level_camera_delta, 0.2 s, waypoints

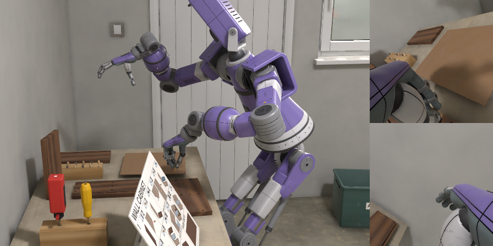R -300 468 2147, -25 97 -2, -96 -25 -9, 96, tips 15 -27 114, 21 120 115, 4 121 116, -13 122 112. L -42 710 1780, -4 100 2, 88 5 -48, 0, tips 15 -38 124, 24 -53 125, 6 -53 125, -10 -41 61. Base. Camera 791, 0 29 96, 100 1 0

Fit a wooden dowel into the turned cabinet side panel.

R500500500500500500500i500500500m500499500r500501499 L505521499501502499500t500496499i499502499m500501499r500500500 B500500500
